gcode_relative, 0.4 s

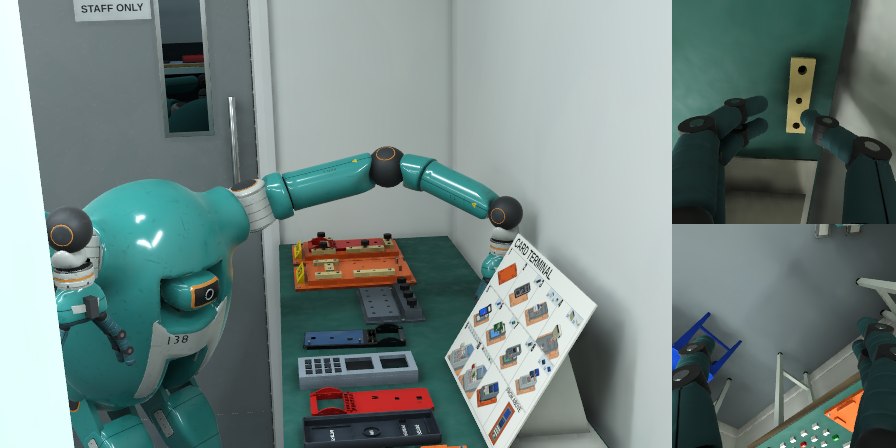R 326 -368 171, 0 1 -100, 0 100 1, 126, tips 0 -75 146, 12 74 147, -12 74 147. L 583 489 49, -2 -3 -100, 74 68 -4, 29, tips 0 24 145, 12 -23 147, -12 -23 146. Base. Camera 1442 -1038 720, -63 73 -25, 76 65 -4

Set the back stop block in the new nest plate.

T2 G91 G1 X5.0 Y7.6 Z-9.8 A0.0 B0.0 C0.0 S29.3
